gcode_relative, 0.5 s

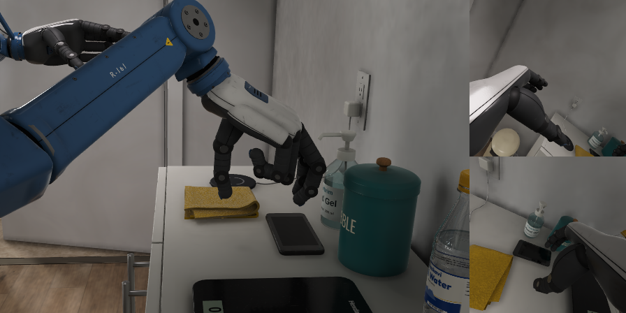R 789 -62 95, 4 15 -99, 99 -15 2, 95, tips 21 8 177, 33 124 178, 9 125 178, -14 57 94, -31 55 85. L 489 420 252, 80 -54 -25, -59 -75 -30, 136, tips 21 15 175, 30 -148 177, 6 -149 178, -18 -150 173, -40 -147 146. Camera 652 -853 386, 11 95 -29, 99 -10 3

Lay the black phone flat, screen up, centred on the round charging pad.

T1 G91 G1 X27.6 Y13.8 Z-20.9 A-7.0 B2.8 C5.6 S95.0
T2 G91 G1 X0.2 Y0.3 Z-0.2
